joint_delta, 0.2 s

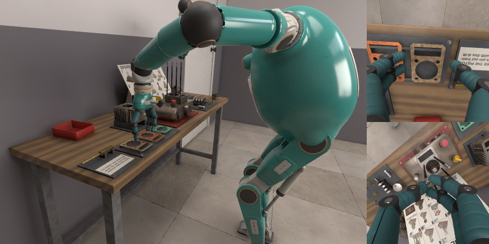R joints 110 43 -59 88 96 -101 12, 513 -34 1008, 0 9 -100, 53 84 8, 0, tips 0 -8 145, 12 9 147, -12 3 145. L joints 63 88 -61 103 86 -68 -57, 444 414 756, 0 0 -100, 0 100 0, 71, tips 0 45 146, 12 -43 147, -12 -43 147. Torso joints 420. Base. Camera 7 1038 1063, 39 -86 -33, -91 -42 4

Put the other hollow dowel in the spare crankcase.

R516436489441480511503500t500503498i500495498m500500500 L500501500501500500501501t500500500i500500500m500500500 B500500500
